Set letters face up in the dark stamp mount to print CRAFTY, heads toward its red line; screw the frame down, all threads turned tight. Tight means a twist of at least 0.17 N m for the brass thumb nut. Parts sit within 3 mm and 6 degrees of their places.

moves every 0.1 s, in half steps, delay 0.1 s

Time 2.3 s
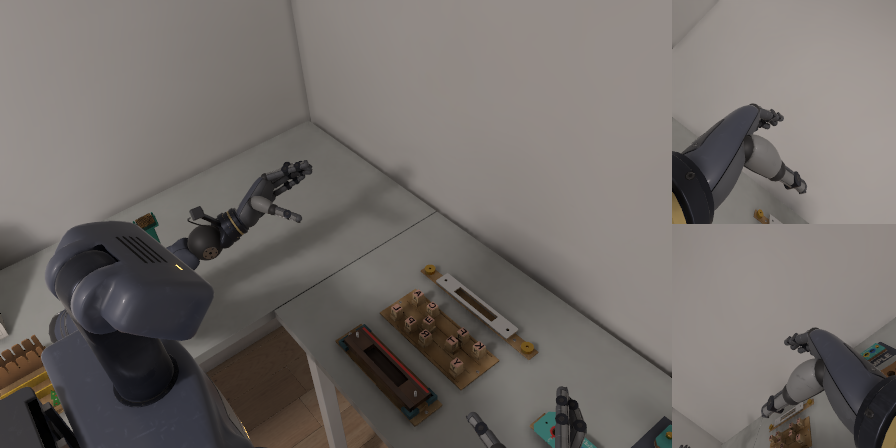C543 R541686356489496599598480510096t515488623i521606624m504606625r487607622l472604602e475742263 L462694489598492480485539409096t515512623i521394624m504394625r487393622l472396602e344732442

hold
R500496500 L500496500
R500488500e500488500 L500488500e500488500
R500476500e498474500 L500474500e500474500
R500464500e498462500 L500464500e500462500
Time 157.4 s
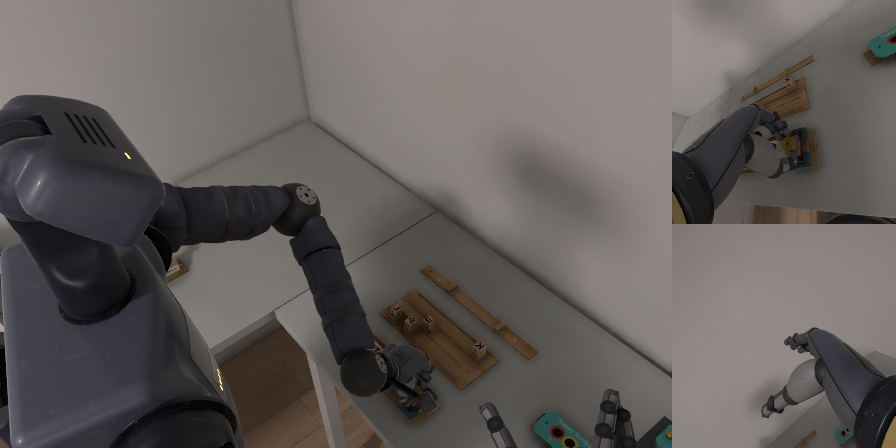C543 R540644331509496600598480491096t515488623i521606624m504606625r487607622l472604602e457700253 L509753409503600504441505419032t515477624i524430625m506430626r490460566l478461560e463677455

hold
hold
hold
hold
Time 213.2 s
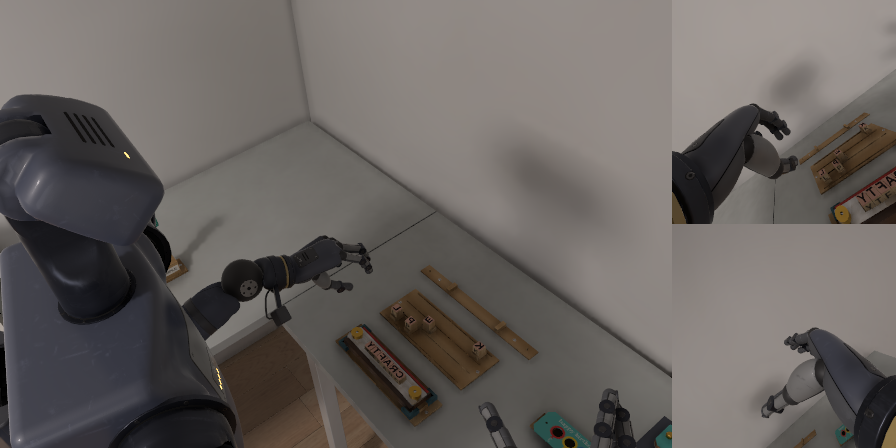C543 R539644332509496600598480491096t515488623i521606624m504606625r487607622l472604602e457700253 L487715448556579526428561467035t516478625i523428625m506428625r490460566l479461560e378711387

hold
hold
hold
hold
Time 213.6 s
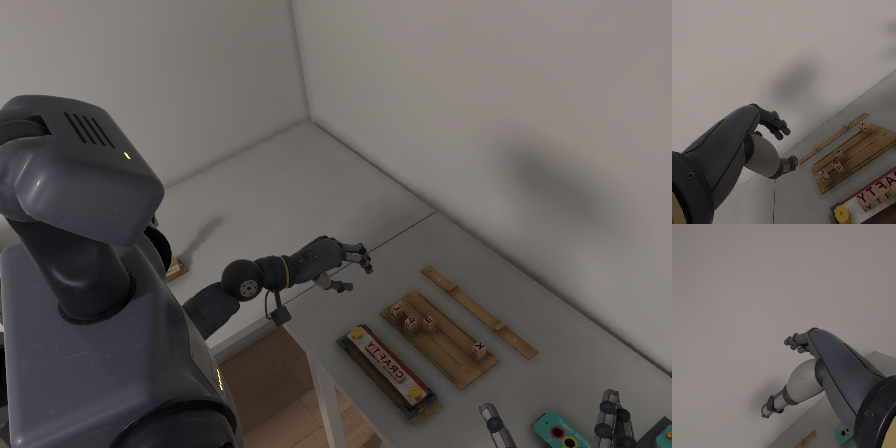C543 R540644331509496600598480491096t515488623i521606624m504606625r487607622l472604602e457700253 L487715448556579526428561467035t516478625i523428625m506428625r490460566l479461560e378711387

hold
hold
hold
hold
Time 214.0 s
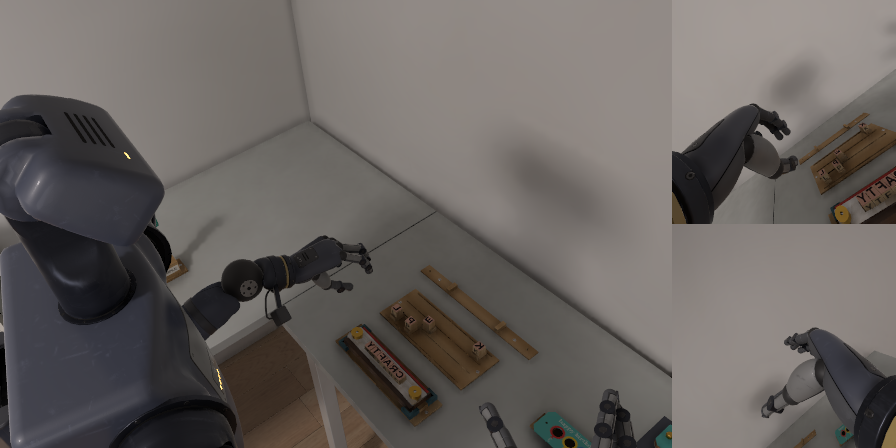C543 R540644331509496600598480491096t515488623i521606624m504606625r487607622l472604602e457700253 L487715448556579526428561467035t516478625i523428625m506428625r490460566l479461560e378711387

hold
hold
hold
hold
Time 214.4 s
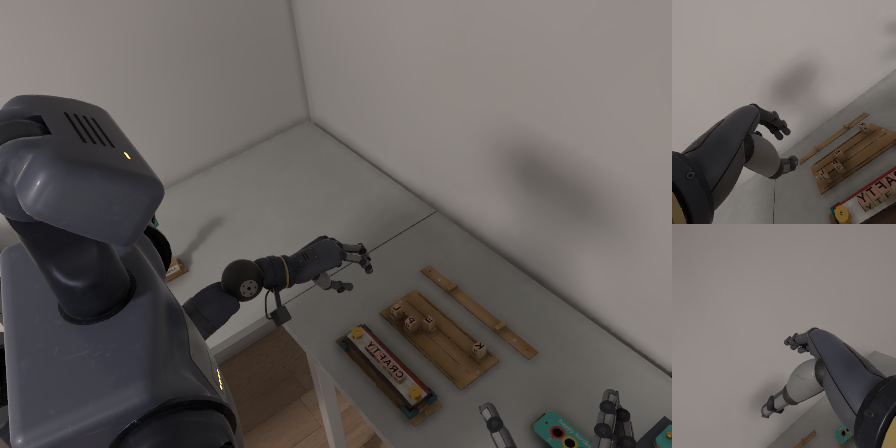C543 R540644331509496600598480491096t515488623i521606624m504606625r487607622l472604602e457700253 L487715448556579526428561467035t516478625i523428625m506428625r490460566l479461560e378711387

done
